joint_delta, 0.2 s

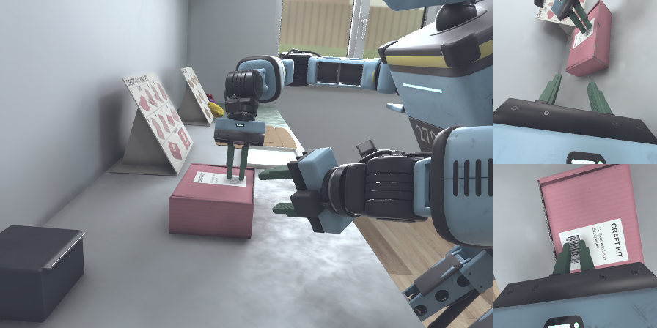R joints 121 32 -97 98 98 -59 -25, 527 -48 88, 4 42 -91, 100 -4 3, 16. L joints 132 79 -127 134 -32 -7 37, 464 196 139, 60 -73 -31, -44 1 -90, 50. Torso joints 365. Base. Camera 530 777 343, -3 -96 -27, -100 1 6

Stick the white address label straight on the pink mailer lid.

R496497497495499501497501 L499499502499500501501500 B500500500
